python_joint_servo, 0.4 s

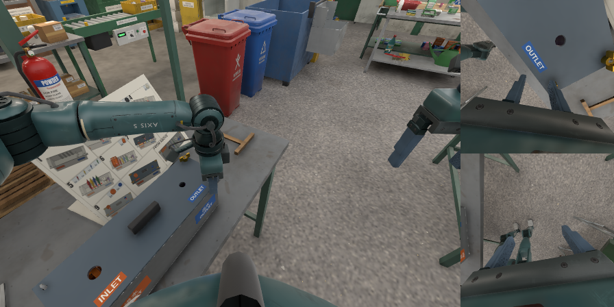R joints 97 72 -78 116 -80 106 46, 379 -328 318, 0 -1 -100, 0 -100 1, 96. L joints 84 24 -96 93 -96 82 -8, 462 62 138, 0 0 -100, 98 21 0, 45. Torso joints 497. Base. Camera 111 3 579, 72 2 -69, 3 -100 0
right.servo_j([1.691, 1.258, -1.356, 2.021, -1.396, 1.851, 0.794])
right.gripper.move(0.096)
left.servo_j([1.470, 0.412, -1.676, 1.620, -1.674, 1.427, -0.136])
left.gripper.move(0.045)
torso.move(0.497)
base.move(0.000, 0.000, 0.000)

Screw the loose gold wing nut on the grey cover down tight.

right.servo_j([1.689, 1.259, -1.357, 2.022, -1.397, 1.849, 0.794])
left.servo_j([1.475, 0.383, -1.678, 1.484, -1.646, 1.418, -0.159])
left.gripper.move(0.046)
